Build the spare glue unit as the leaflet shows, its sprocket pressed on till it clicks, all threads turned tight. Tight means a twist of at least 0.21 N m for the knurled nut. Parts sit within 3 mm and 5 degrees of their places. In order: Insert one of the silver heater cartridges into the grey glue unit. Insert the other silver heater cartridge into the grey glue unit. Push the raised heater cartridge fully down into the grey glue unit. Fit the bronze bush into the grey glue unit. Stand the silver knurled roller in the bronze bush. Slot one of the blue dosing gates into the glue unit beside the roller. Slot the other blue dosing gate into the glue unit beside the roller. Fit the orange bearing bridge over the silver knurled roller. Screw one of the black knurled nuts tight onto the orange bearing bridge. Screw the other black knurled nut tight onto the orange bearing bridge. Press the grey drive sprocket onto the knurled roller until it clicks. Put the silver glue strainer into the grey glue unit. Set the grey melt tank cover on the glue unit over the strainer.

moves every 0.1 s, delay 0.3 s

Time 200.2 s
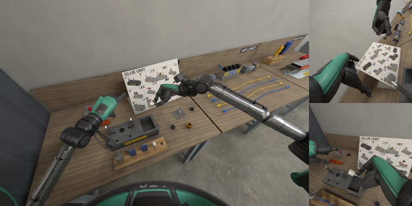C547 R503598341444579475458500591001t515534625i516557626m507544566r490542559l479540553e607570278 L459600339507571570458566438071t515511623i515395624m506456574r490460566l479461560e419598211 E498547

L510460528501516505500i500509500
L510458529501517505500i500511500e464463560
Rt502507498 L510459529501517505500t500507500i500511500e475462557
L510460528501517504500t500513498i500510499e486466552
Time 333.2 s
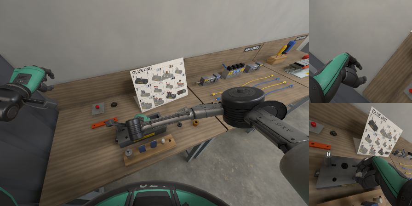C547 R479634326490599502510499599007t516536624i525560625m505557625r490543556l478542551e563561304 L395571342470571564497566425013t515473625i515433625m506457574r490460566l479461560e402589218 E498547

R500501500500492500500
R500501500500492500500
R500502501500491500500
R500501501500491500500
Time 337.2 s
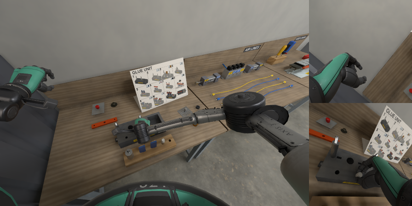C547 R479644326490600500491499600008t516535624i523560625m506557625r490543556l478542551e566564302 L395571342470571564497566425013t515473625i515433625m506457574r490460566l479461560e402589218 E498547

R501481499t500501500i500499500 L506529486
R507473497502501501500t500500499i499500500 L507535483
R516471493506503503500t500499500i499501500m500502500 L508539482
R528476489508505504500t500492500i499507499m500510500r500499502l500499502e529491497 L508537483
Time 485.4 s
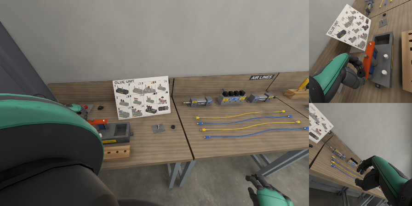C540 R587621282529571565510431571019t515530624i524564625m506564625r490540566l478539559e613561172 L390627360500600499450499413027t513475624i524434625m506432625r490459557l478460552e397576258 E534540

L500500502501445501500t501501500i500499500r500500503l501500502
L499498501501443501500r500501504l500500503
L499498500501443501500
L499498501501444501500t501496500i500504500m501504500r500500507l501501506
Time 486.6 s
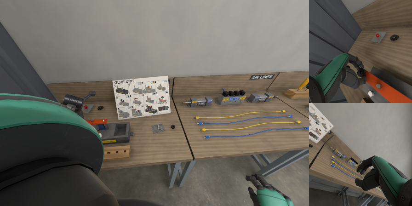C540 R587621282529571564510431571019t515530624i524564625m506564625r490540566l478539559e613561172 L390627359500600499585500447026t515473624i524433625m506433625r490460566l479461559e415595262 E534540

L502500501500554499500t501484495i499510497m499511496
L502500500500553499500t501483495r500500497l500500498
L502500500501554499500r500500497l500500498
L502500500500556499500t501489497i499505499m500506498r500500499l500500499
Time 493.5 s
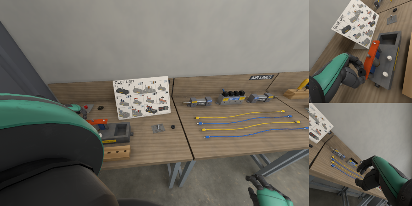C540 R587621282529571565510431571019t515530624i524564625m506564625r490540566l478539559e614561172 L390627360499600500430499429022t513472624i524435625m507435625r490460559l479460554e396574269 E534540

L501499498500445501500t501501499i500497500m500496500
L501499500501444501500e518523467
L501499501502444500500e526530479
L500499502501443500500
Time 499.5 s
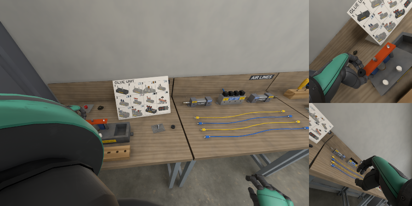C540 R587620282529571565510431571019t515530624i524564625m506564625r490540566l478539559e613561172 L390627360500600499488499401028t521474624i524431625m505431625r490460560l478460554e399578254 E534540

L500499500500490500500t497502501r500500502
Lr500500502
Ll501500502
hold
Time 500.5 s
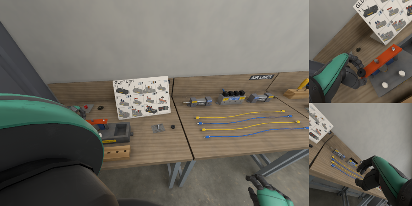C540 R587620282529571565510431571019t515530624i524564625m506564625r490540566l478539559e614561172 L390628360500600500502500400033t515478625i524430625m507430626r490460566l479461559e400580253 E534540

Lt500493500i500503501m500506500
hold
Lt500494500i500506500m500506500
Lt500499499i500507499m500501499
Lt500500499i500507499
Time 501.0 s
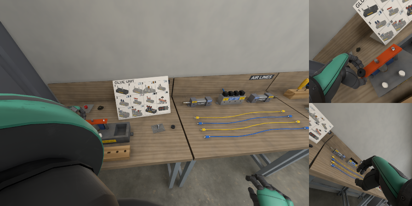C540 R587620282529571565510431571019t515530624i524564625m506564625r490540566l478539559e613561172 L390628360500600500502500400028t515474625i524430626m507433626r490460566l479461560e400580253 E534540

Lt500490497i499504499m500506498
Lt502475493i498509497m499512496r500500498l501499498
Lt503470490i498511496m499514495r500500497
L501499500500504500500l501500497
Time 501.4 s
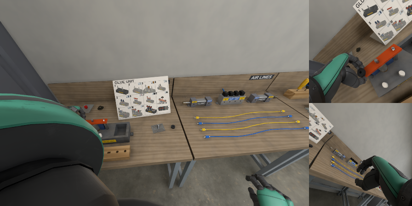C540 R587620282529571565510431571019t515530624i524564625m506564625r490540566l478539559e613561172 L390628360500600500502500400025t515474625i524435626m507434626r490460566l479461560e400580253 E534540

L502499500500509500500r500500497l501500497
L502498500500513499500t501472489i498513496m500514494r500500497
L503498500500515499500t501468487i498515495m500516493l500500498
L503499500500513500500t500465485i498517494m500517492r499500497l500500498
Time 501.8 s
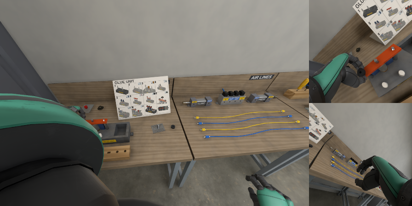C540 R587620282529571565510431571019t515530624i524564625m506564625r490540566l478539559e613561173 L390628360500600500500500400021t516471624i523436625m506435625r490460563l479461558e400580253 E534540

L503499500500509500500t499463484i499519493m499517492l500500498
L504499500499507500500r500499497l500499498
L501499500500500500500l500499498
hold
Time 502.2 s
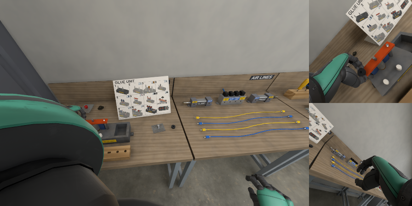C540 R587620282529571565510431571019t515530624i524564625m506564625r490540566l478539559e614561172 L390628360500600501482501402021t519472625i522435626m506436625r490460560l479461555e399578254 E534540

Lt498463483m500515493r499499498l500499498
hold
hold
L501500500500500500500t498463484r500498499l500499500
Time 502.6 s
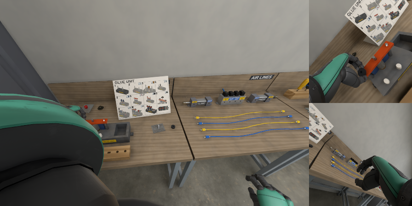C540 R587620282529571565510431571019t515530624i524564625m506564625r490540566l478539559e614561172 L390628360500600501481501402021t518472625i523434626m505437625r491459558l479460552e399578254 E534540

hold
hold
hold
L500500500500500500500t498464484
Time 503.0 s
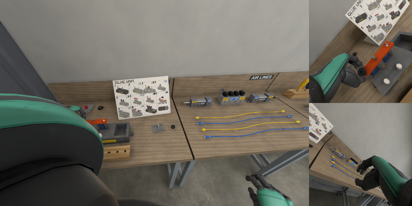C540 R587620282529571565510431571019t515530624i524564625m506564625r490540566l478539559e614561173 L389628360500600502481502402020t517471625i524434626m506437625r490457556l478458551e399578254 E534540

hold
hold
hold
hold
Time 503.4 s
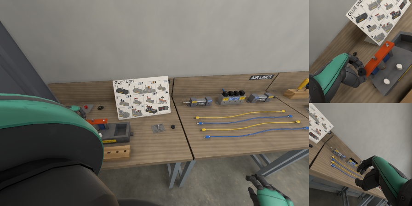C540 R587620282529571565510431571019t515530624i524564625m506564625r490540566l478539559e613561173 L389628360499600502482502402020t516471625i524434626m506437625r490457556l478458551e399578254 E534540

Lt499479493i499511497m500509496
Lt500498500i500501500m500501500
Lt500501500i500499500m500499500
Lt500502500i500498500m500498500
Li500497500m500498500
Lt500502500i500497500m500498500
Lt500507500i500492500m500493500r500501502l500501501
Lt499509500i500491500m500491500r500502506l501502505
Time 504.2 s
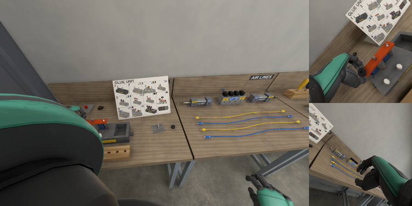C540 R587620282529571565510431571019t515530624i524564625m506564625r490540566l478539559e613561172 L389628360500600502482502402025t516474625i524433626m506435626r490457556l478458551e399578254 E534540

Lt499506500i500494500r500502504l500501503
Li500499500r500503504l501502505
Lr500502504l501501504
Ll501501504
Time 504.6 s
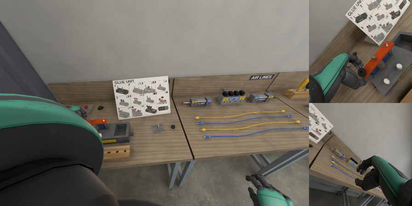C540 R587620282529571565510431571019t515530624i524564625m506564625r490540566l478539559e613561172 L389628360500600502481502402041t515481625i524424626m506426626r490459560l478460555e399578254 E534540

L501495500500501500500
L502485500499501500500r500500502
L507478500501501500500t500502500i500498500m500498500l500500501
L517478500506502501500r500499501
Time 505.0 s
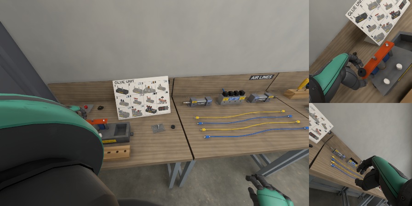C540 R587620282529571565510431571019t515530624i524564625m506564625r490540566l478539559e613561172 L389628360500600502481502402042t515482625i524425626m506425626r490461564l479461558e399578254 E534540

L528484501511503503500r500499501
L537490502515503504500
L542495502517503504500
L543496502518504504500
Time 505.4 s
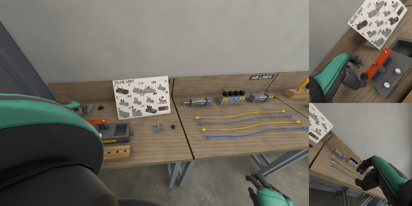C540 R587620282529571565510431571019t515530624i524564625m506564625r490540566l478539559e614561172 L394619360498600507479507403045t515483625i524423626m506424626r490460565l479461559e399578252 E534540

L543496503518504504500
L543496503517504504500
L544497503516504503500
L544497503515504502500e522514489
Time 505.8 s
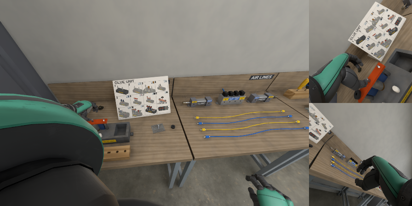C540 R587620282529571565510431571019t515530624i524564625m506564625r490540566l478539559e613561172 L412616363492594532472529408045t515483625i524423626m506423626r490460566l479461560e406584243 E534540

L545498503513504501500e516510494
L546498504511505500500e518511498
L547499505509506499500
L548499505506506497500
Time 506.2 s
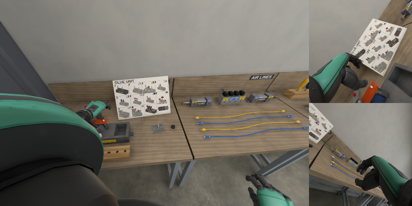C540 R587620282529571565510431571019t515530624i524564625m506564625r490540566l478539559e613561172 L434614366490583556465549420045t515483625i524423626m506423626r490460566l479461560e419593237 E534540

L549500505503506496500e516513510
L550499506502506495500e505509516
L550501506500507494500e498505521
L549503507498507495500e500506524
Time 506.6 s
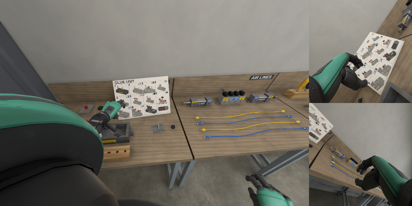C540 R587621282529571565510431571019t515530624i524564625m506564625r490540566l478539559e613561172 L452614368496577564460557428045t515483625i524423626m506423626r490460566l479461560e426598238 E534540

L548507507496506496500e505507526
L547511506494506497500e508508527
L546514506492505499500e514509528
L545519507490505501500e521510528
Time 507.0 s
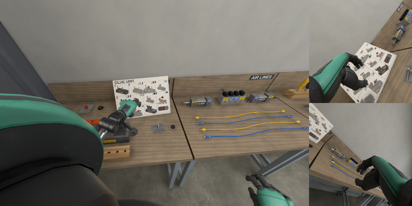C540 R587620282529571565510431571019t515530624i524564625m506564625r490540566l478539559e614561172 L475615371508577563458560432045t515483625i524423626m506423626r490460566l479461560e428601246 E534540

L543523507488504502500e525509529
L542527507486504503500e527508530
L541530507485504505500e529506532
L541531507484504505500e525501537
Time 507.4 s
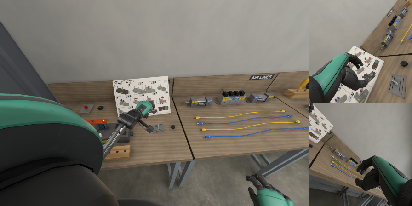C540 R587621282529571565510431571019t515530624i524564625m506564625r490540566l478539559e613561172 L497624375513586549452549427045t515483625i524423626m506423626r490460566l479461560e437606262 E534540

L541532507484503505500e522496541
L540533508484503506500
L538532507484503506500
L537529506485503505500e532489534
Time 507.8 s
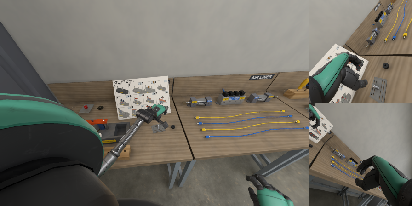C540 R587620282529571565510431571019t515530624i524564625m506564625r490540566l478539559e613561172 L515639377508596527445527421045t515483625i524423626m506423626r490460566l479461560e448607278 E534540

L531524505488503504500e523486533
L521517504492502503500e518488524
L513510502495501501500
L506504501
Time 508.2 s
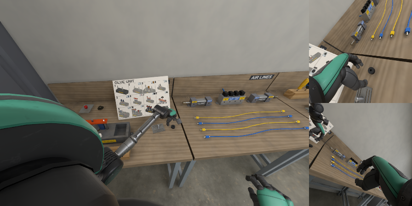C540 R587620282529571565510431571019t515530624i524564625m506564625r490540566l478539559e613561172 L531652379501600505440504420045t515483625i524423626m506423626r490460566l479461560e461602293 E534540

hold
L499500500500500500500
hold
L500500500
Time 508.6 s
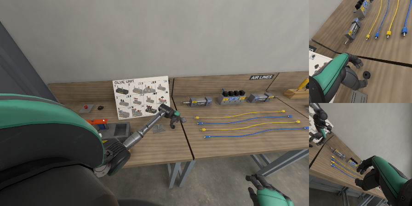C540 R587620282529571565510431571019t515530624i524564625m506564625r490540566l478539559e613561172 L534654380500600500440500420045t515483625i524423626m506423626r490460566l479461560e465600297 E534540

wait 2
L499509500
L499518501500499499500e498499503
L499520501e496497506
L499516501e498498504
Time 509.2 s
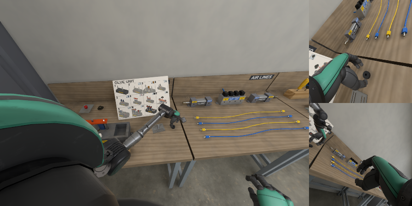C540 R587620282529571565510431571019t515530624i524564625m506564625r490540566l478539559e613561172 L534655380500600500440500420045t515483625i524423626m506423626r490460566l479461560e465600297 E534540

L500509500
hold
hold
Lt500496500i500504500m500504500
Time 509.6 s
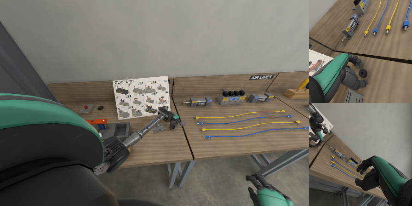C540 R587620282529571565510431571019t515530624i524564625m506564625r490540566l478539559e613561172 L534663380500600500440500420045t515483625i524423626m506423626r490460566l479461560e464599298 E534540

Lt500493500i500506500m500506500
Li500506500
Lt500494500i500506500m500506500
Lt500495500i500506500m500506500
Lt500494500i500506500m500506500
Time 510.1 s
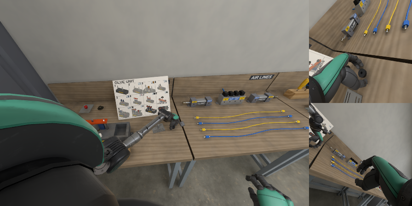C540 R587620282529571565510431571019t515530624i524564625m506564625r490540566l478539559e613561172 L534663380501600500440500420037t515479625i524427626m506428626r490460566l479461560e464599298 E534540

Lt500494499i500507499m500506499
Lt500499499i500507499m500504499
Lt500495499i499503499
Lt501489497i499503499m500504498r500500498l500500498
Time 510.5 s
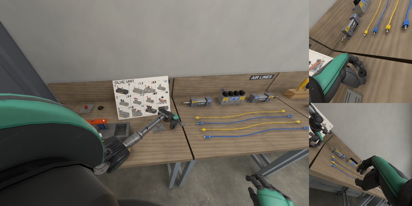C540 R587620282529571565510431571019t515530624i524564625m506564625r490540566l478539559e613561172 L534663380501600500440500420025t515474625i524434626m506434626r490460566l479461560e464599298 E534540

Lt502483496i499504499m500505498r500500497l501500497
Lt502485496
Li499507498m500506498r500500497l501499497
Lt501487497r500500497
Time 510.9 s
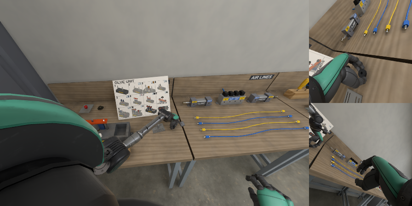C540 R587620282529571565510431571019t515530624i524564625m506564625r490540566l478539559e613561172 L534663380501600500440500420023t515474625i524436625m506436626r490460566l479461559e464599298 E534540

Ll500500498
Lr500500497l500500498
hold
L500498500t501486496m500507497r500499497l500499498
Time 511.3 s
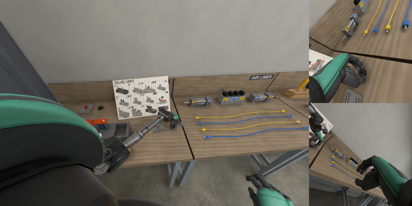C540 R587620282529571565510431571019t515530624i524564625m506564625r490540566l478539559e613561172 L534663380501600500440500420022t515472624i524435626m506435626r490460561l479460555e464599298 E534540

L499490500
L497481500500499500500
L487477498500495500500r499499498l500499498
L476477496500490500500
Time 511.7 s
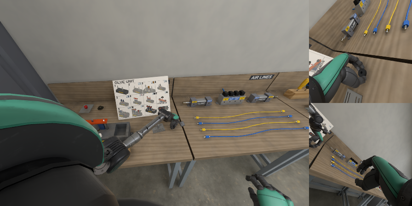C540 R587620282529571565510431571019t515530624i524564625m506564625r490540566l478539559e613561172 L534663380501600500440500420022t515472624i524435626m506435625r490460559l479460553e464599298 E534540

L465479495500486500500t501485496i498508498
L457482495500483500500r500498499
L454484494500482500500
L454485494500482500500
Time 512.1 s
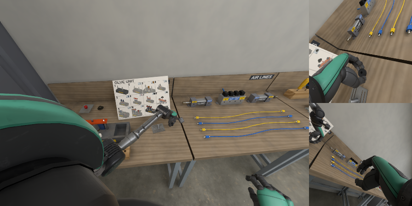C540 R587620282529571565510431571019t515530624i524564625m506564625r490540566l478539559e613561172 L527653379501600500449501414022t515472624i524435625m507435625r490458556l478458551e456602293 E534540

L454485494500482501500
L455484494500482501500
L455484494500482501500
L455485494499481500500
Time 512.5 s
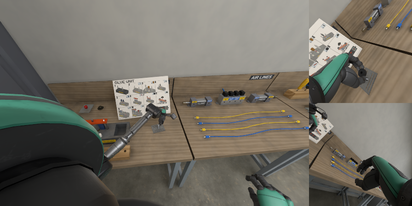C540 R587620282529571565510431571019t515530624i524564625m506564625r490540566l478539559e614561172 L510646377502600501470501405022t515472624i524435626m507435625r490457556l478458551e449604287 E534540

L455485494499481500500
L454485494500482501500
L454485494500482501500
L455485494500482500500
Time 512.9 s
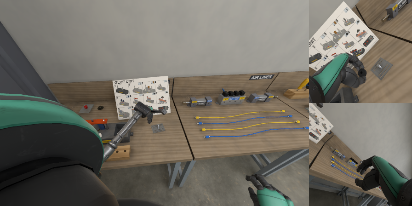C540 R587620282529571565510431571019t515530624i524564625m506564625r490540566l478539559e613561172 L490639374501600501497501400022t515472624i524435626m507435625r490457556l478458551e442606279 E534540

L455484494500482500500
L454484494500481500500
L455485494499481500500
L455485494499482501500e493498497
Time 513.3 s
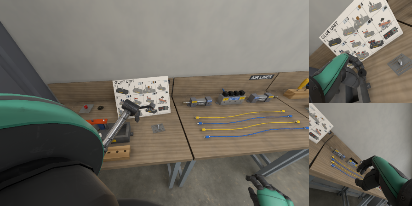C540 R587620282529571565510431571019t515530624i524564625m506564625r490540566l478539559e613561172 L468632370501600502527501404022t515472624i524435626m507435625r490457556l478458551e437606271 E534540

L455485494500482501500
L455485494500482500500
L456485494500482500500
L458485495500483500500
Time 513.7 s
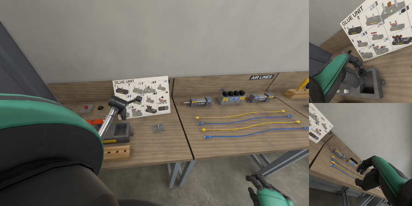C540 R587620282529571565510431571019t515530624i524564625m506564625r490540566l478539559e613561172 L451626368501600501549501413022t515472624i524435626m507435625r490457556l478458551e435605269 E534540

L465490496500486501500
L474496497500490501500
L485502498500494500500
L492507499500496500500
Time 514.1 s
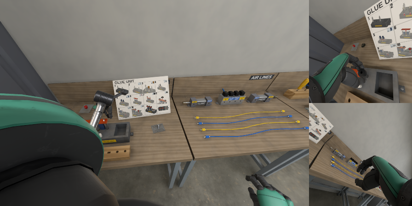C540 R587620282529571565510431571019t515530624i524564625m506564625r490540566l478539559e613561172 L432619365501600502570501429022t515472624i524435626m507435625r490457556l478458551e434605269 E534540

L497511499
L499511500
L500507500
hold
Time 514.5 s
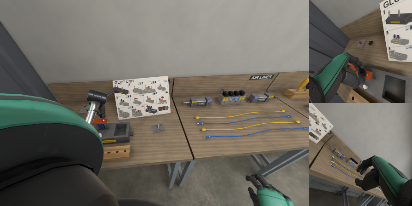C540 R587620282529571565510431571019t515530624i524564625m506564625r490540566l478539559e614561172 L424620364500600502578501437022t515472624i524435626m507435625r490457556l478458551e434605269 E534540

L500500500
hold
hold
hold
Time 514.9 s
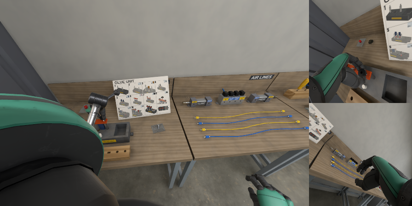C540 R587620282529571565510431571019t515530624i524564625m506564625r490540566l478539559e613561172 L423623363500600502578501438022t515472624i524435626m507435625r490457556l478458551e435605267 E534540

hold
L500500500499500500500
L500501501t503485496m499507498
L501502502499500500500
L500502501499500500500e496498503
L500502500
L500502500
L500503500t500485496m500506498
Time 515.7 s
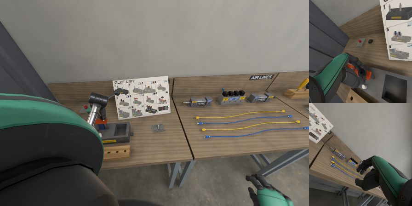C540 R587620282529571565510431571019t515530624i524564625m506564625r490540566l478539559e613561172 L423623364500600501578501438022t516472624i524435626m506436625r490457556l478458551e435605268 E534540

L500503500t500487497i499507498m500505498
L500502500t500490497i499506498m500504498
L500502500
L500502500t500489497
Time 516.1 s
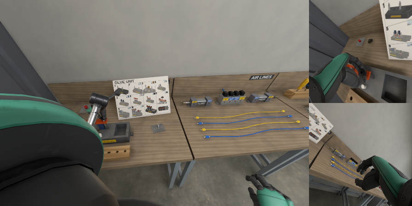C540 R587620282529571565510431571019t515530624i524564625m506564625r490540566l478539559e613561172 L423625364500600500578500438022t516472624i524435626m506436626r490457556l478458551e434605268 E534540

Li499507498
hold
hold
L500500500499523500500t501488497i499507498m500505498
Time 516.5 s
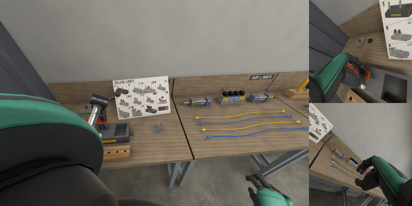C540 R587620282529571565510431571019t515530624i524564625m506564625r490540566l478539559e613561172 L423626364500600500578500438022t515472624i524435625m506435625r490457556l478458551e434605268 E534540

L500501500499546501500t501487497m500506498
L500501500500555500500t501485496i499508498
L501501500500556500500t501483496i499509498m500507498
L501501500500556500500t501481494i498510497m500508497
L501501500499556499500t501482495
